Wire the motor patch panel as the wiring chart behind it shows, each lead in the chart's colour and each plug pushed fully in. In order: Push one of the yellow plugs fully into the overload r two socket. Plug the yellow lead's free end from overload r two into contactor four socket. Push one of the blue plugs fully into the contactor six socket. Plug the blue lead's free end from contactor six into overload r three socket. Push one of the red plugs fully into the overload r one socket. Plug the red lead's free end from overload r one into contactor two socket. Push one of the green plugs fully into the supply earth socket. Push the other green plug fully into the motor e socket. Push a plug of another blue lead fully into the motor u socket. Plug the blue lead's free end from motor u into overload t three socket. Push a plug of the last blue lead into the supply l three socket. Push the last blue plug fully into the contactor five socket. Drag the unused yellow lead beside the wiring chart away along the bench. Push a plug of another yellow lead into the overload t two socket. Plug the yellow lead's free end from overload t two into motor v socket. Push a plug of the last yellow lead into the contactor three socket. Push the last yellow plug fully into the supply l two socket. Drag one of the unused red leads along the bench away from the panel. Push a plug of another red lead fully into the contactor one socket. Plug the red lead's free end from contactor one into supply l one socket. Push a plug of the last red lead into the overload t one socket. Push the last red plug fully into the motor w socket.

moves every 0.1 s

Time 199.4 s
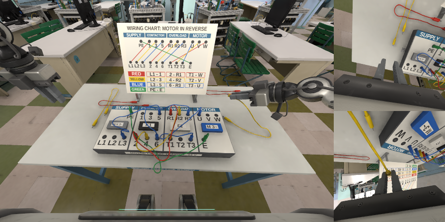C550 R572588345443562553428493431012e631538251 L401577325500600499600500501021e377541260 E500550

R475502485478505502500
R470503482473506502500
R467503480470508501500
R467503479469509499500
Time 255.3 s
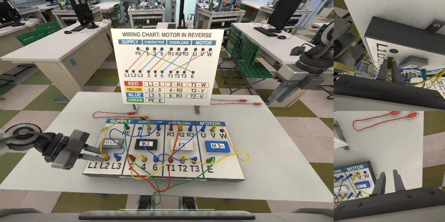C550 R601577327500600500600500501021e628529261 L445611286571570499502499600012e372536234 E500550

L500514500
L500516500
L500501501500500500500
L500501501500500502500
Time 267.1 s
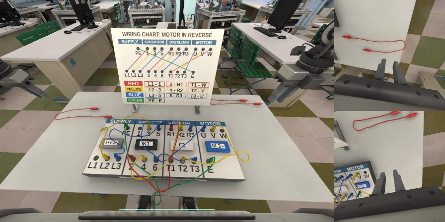C550 R601577327500600500600500501021e628529261 L362591346516598516403513519021e381531271 E500550

L545499498503530490500
L544499497504530489500
L545499498505529488500
L545499498507529488500
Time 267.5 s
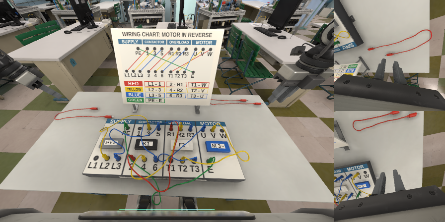C550 R601577327500600500600500501021e628529261 L381590345537592511423524559021e381533270 E500550

L545499498509528488500
L543502498510528488500
L540507498511527487500
L537514498513526486500
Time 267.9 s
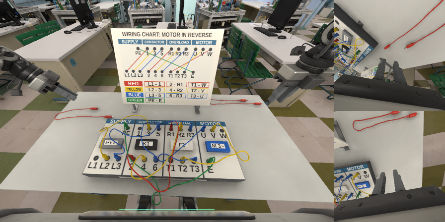C550 R601577327500600500600500501021e628529261 L397591345554584506453524585021e381536271 E500550

L533520498514525486500
L528526498515524487500
L525529498514521487500
L519530498512517489500
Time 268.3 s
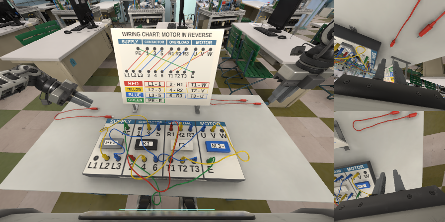C550 R601577327500600500600500501021e628529261 L411603344572569500492508599021e385545275 E500550

L514529499510512492500
L508525500506507495500
L504519500503503498500
L501511500e504502505
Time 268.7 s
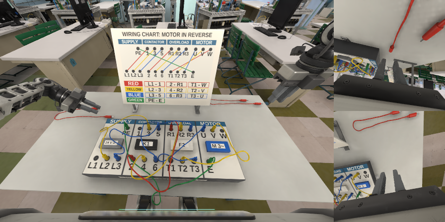C550 R601577327500600500600500501021e628529261 L414612344576565498502500600021e389552279 E500550

L500505500
hold
L500501500500500500500
hold
hold
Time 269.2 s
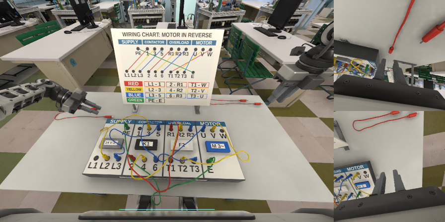C550 R601577327500600500600500501021e628529261 L414614344576565499502500600021e390552280 E500550

hold
L503503500
L507508500
L513515500
L516519500
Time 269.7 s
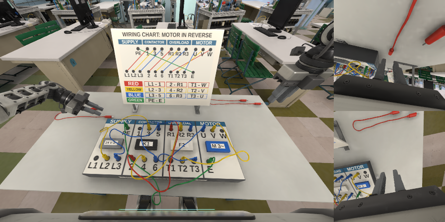C550 R601577327500600500600500501021e628529261 L417617344576565499502500600021e391553280 E500550

L514520500
L508517500
L504512500
L501506500
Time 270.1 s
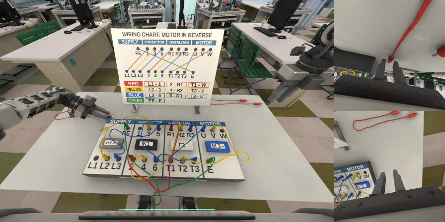C550 R601577327500600500600500501021e628529261 L421624344576565498502500600021e393557281 E500550

L500502500
hold
L500500500500500500491
L500500500
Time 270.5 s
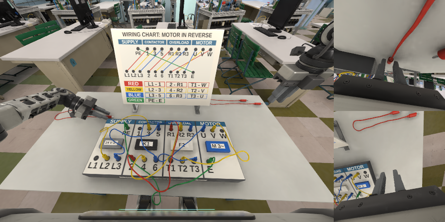C550 R601577327500600500600500501021e628529261 L421625344576565499502500600020e393557281 E500550

hold
hold
L500501500
L500503500
L500506500
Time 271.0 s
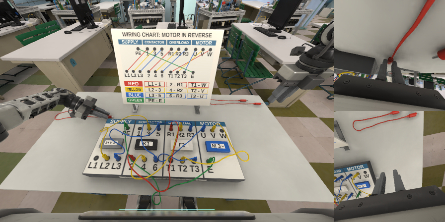C550 R601577327500600500600500501021e628529261 L421625344576565499502500600013e394558281 E500550

L500507500
L500507499
L500506500
hold
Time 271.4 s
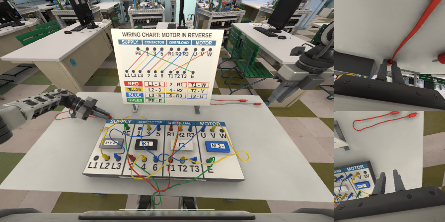C550 R601577327500600500600500501021e628529261 L421626344577564499502500600014e395559282 E500550

L500504500500500501493
L500504500500500501493
L500504500500500501493
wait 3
L500500500
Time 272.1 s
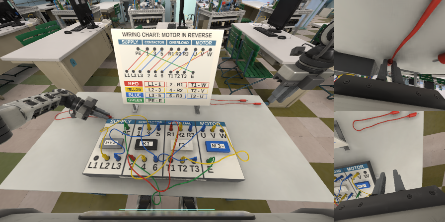C550 R601577327500600500600500501021e628529261 L421626344576565499502500600012e395559282 E500550

L500495500
L502485499497498501500
L503476498494497501500
L506472497488494502500
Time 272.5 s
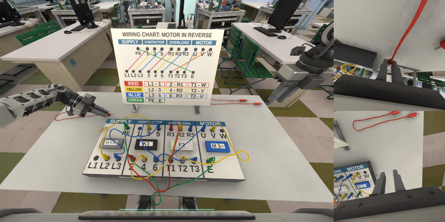C550 R601577327500600500600500501021e628529261 L422619343575566497498506600012e391555280 E500550

L509471495482490504500
L511472493477487506500
L512473493474485507500
L513475493473484508500
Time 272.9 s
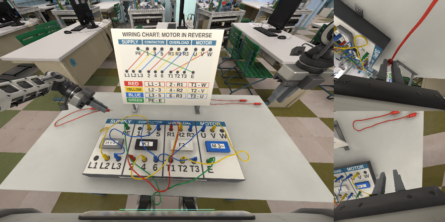C550 R601577327500600500600500501021e628529261 L427607341571570488477538590012e388547279 E500550

L514475493473484509500
L514474492474484510500e501480506
L514474492475483511500
L514475492475483512500
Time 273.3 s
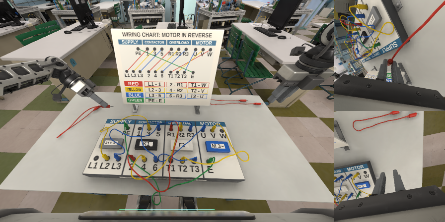C550 R601578327500600500600500501021e628529261 L433597337564573478451562562012e388539280 E500550

L515478492475482512500
L517482491476482513500
L520487490477482514500
L523493489478482514500
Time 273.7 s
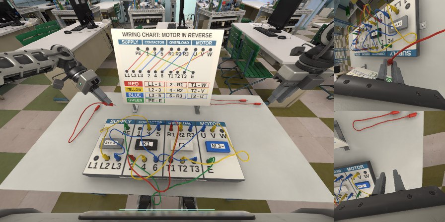C550 R601578327500600500600500501021e628529261 L441590333557576467427565523012e390534283 E500550

L525498488478482515500
L527499487479482516500
L527500487480482517500
L527500487480481518500e515488514
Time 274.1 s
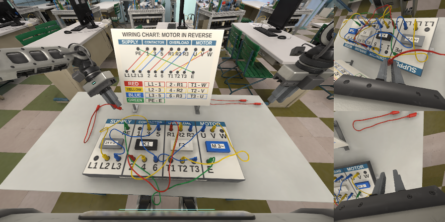C550 R601578327500600500600500501021e628529261 L451590329550577459414550489012e394530288 E500550

L527500487481481518500
L526502488482482518500
L524506489483482518500
L519513491486484517500
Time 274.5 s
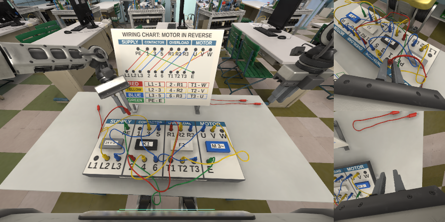C550 R601578327500600500600500501021e628529261 L463591323541576450413515452012e401527294 E500550

L514520493489488514500
L508527495493492508500
L505530498496496504500
L504526498
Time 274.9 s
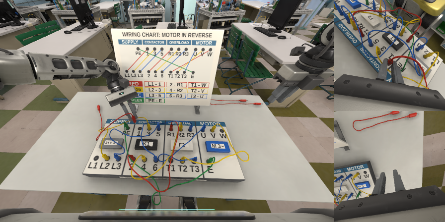C550 R601577327500600500600500501021e628529261 L466603321537575446418500443012e406530298 E500550

L506519497
L507511496
L508505495
L507501496
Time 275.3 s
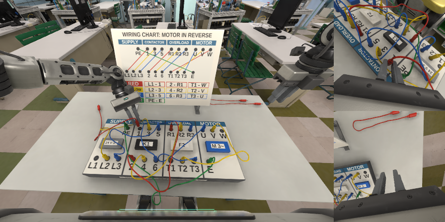C550 R601578327500600500600500501021e628529261 L469607320537576446418500443012e408533299 E500550

L505499497
hold
hold
L500500500
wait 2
L500501500501500501500
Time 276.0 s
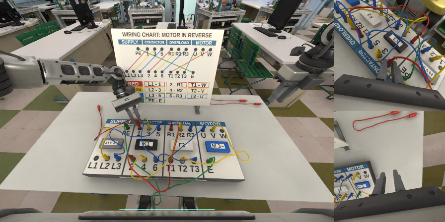C550 R601578327500600500600500501021e628529261 L470607319537576446418500443012e408533299 E500550

L500502499502500502500
L501503499502500502500
L500504499
L500506500
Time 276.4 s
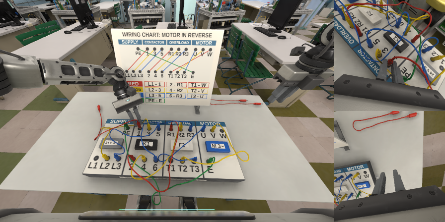C550 R601578327500600500600500501021e628529261 L470608319535578448418500443012e408533299 E500550

L500506500
L500507500
L501507500
L501508500
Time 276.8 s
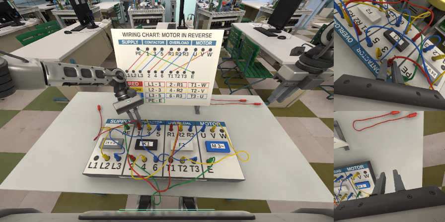C550 R601577327500600500600500501021e628529261 L470609319535577448418499443012e409534300 E500550

L501509500
L501509500
L501511500
L501513500
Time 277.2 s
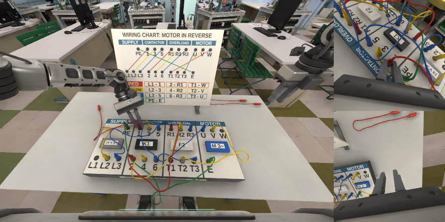C550 R601578327500600500600500501021e628529261 L470611319536577447417499444012e409535300 E500550

L501515500
L501516500
L501515500
L501518500502499501500
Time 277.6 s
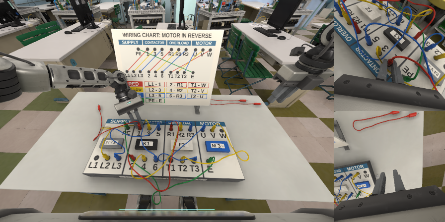C550 R601578328500600500600500501021e628529262 L470612320536576446417500444012e410536301 E500550

L501520500
L500501501500500500500
L500501501501500501500
hold
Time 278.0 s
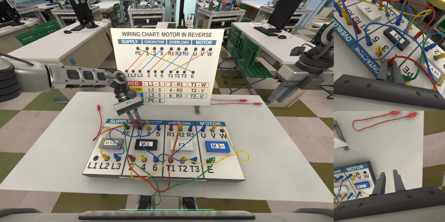C550 R601577327500600500600500501021e628529261 L470612319536576446417499444012e410536300 E500550

L501501501502499501500
hold
hold
L501500500502499501500
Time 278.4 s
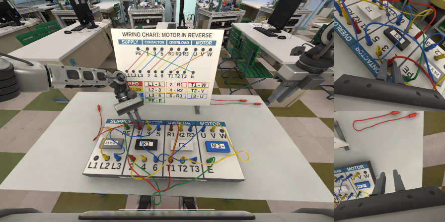C550 R601577327500600500600500501021e628529261 L470612319536577447418499443012e409536300 E500550

L501499500
hold
hold
L501499500500500500510
L501499500500500500509
